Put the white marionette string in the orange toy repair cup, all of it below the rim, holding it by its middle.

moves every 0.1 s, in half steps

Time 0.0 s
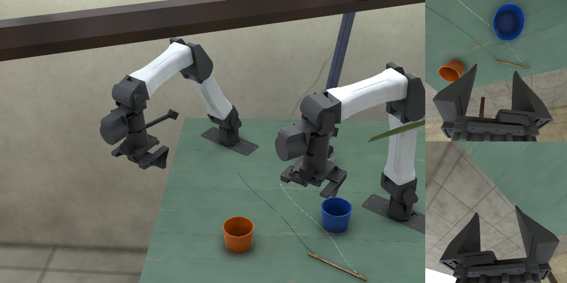C534 R444752598501600501577499436075 L554739545500600501577501436075

L500500500500500500495
L500500500500518500500
L500500500500544500494
L498500501500576500500
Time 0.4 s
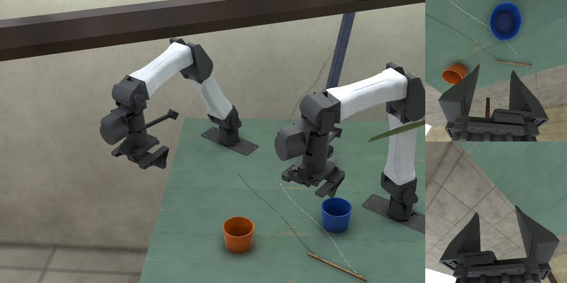C534 R444752598501600500577499436075 L554739545500600501567501426065

L496500502501604502495
L496500500501620502500
L496500500501626502494
L496500500498622501500
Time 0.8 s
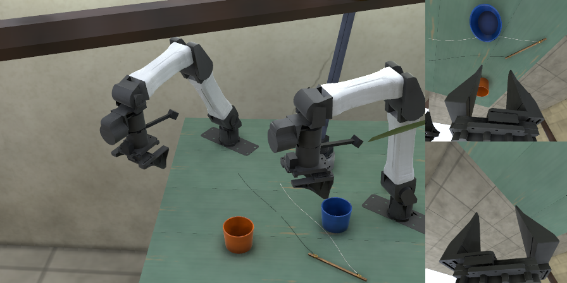C534 R444752598501600500577499436075 L554739544500600501504501400054

L496500502498610501495
L505510506500588500500
L512526512503570501495
L519538515504558500500
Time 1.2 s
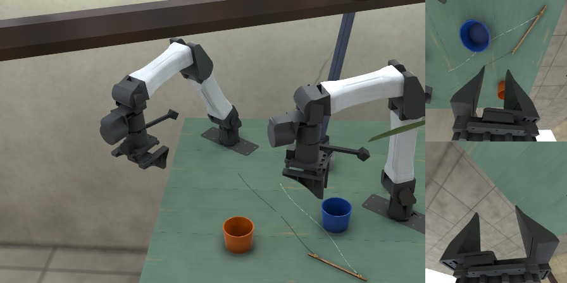C534 R444752598501600500577499436075 L555742545501600502455502411044

L520546519505552497495
L519548522505550497500
L519550522505550497495
L521552521504550498500
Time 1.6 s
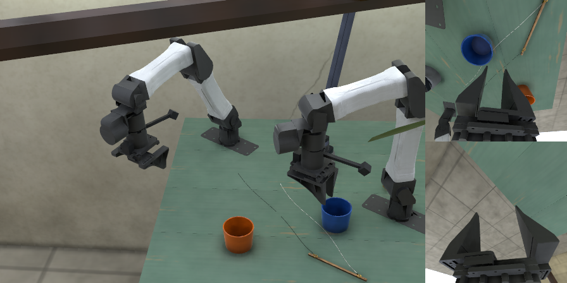C534 R444752598501600500577499436075 L558750548504600504431506428034

L518552520504550498500
L515542517504540498500
hold
L503510505
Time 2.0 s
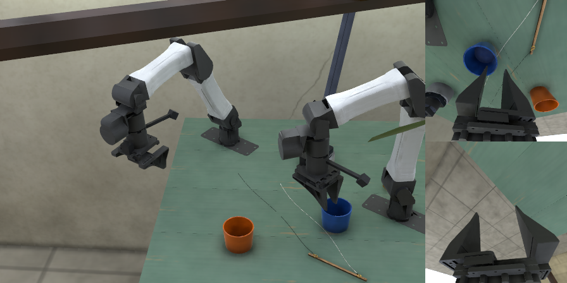C534 R444752598501600500577499436075 L560756550507600504419508443034

hold
L500502504501504502500
L502514504
L500534500
L500548500
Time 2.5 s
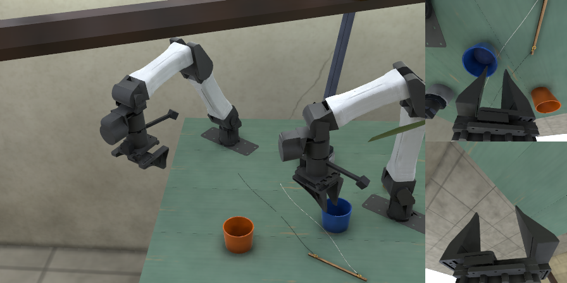C534 R444752598501600500577499436075 L560758550507600504418508443034

L500554500501502502496
L504552503
L504546503501502497496
L505534502
